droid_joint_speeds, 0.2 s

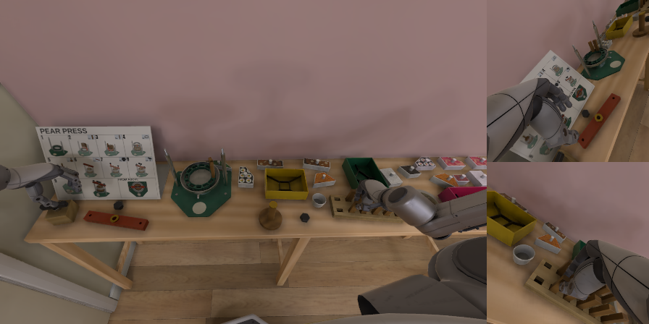R joints 44 93 -114 114 -27 -41 143, 412 -521 932, 7 -2 -100, 93 -35 7, 2, tips 16 36 135, 17 62 136, 7 47 80, -11 43 71. L joints 53 83 -73 107 94 -31 -13, 606 400 1058, 0 0 -100, -72 70 0, 48, tips 13 -18 134, 24 -83 136, 6 -83 135, -11 -84 131. Torso joints 901. Base. Head -15 48. Camera 130 -21 1598, 64 -17 -75, -26 -97 0

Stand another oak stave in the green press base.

[0.01, 0.02, 0.00, 0.01, 0.00, 0.01, -0.01, 1.00, 0.004, 0.059, -0.029, 0.014, -0.064, -0.035, 0.004, 0.000, -0.008, 0.000, 0.001, -0.008, 0.00, 0.00, 0.00, 0.00, 0.00, 0.00, 0.00, 0.53, 0.000, 0.000, 0.000, 0.000, 0.000, 0.000, 0.000, 0.000, 0.000, 0.000, 0.000, 0.000, 0.000, 0.000, 0.000, 0.00, 0.00, 0.00]
